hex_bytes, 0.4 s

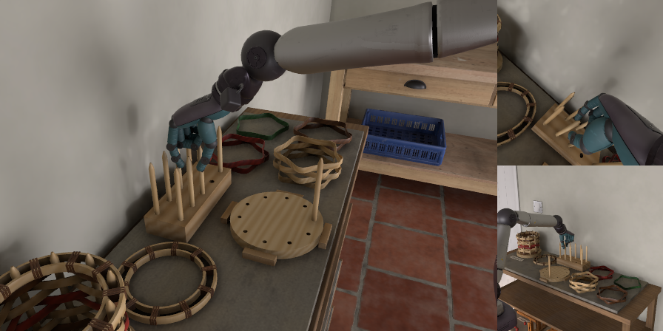R -100 374 630, -7 100 2, -97 -7 21, 7, tips 20 29 124, 21 66 126, 6 35 74, -9 33 67, -20 34 60. Base. Camera 525, 1 52 86, 100 -1 0

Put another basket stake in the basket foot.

800800800800800800FA37F582880D80D7E0800800800800800800800800800800800800800
